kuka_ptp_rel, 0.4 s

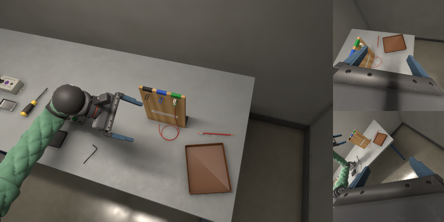R joints 84 43 -49 105 -72 75 15, 747 -86 437, 17 78 -60, 80 -46 -37, 110. L joints -7 72 55 127 -106 95 7, 533 638 381, 77 11 -63, -7 -96 -26, 110. Torso joints 571. Camera 745 319 1038, -15 49 -86, 98 17 -7

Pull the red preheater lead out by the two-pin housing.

L: PTP_REL {A1 -1.13, A2 3.05, A3 -3.51, A4 -0.53, A5 -8.60, A6 0.35, A7 13.11}
L: GRIP(97.0)
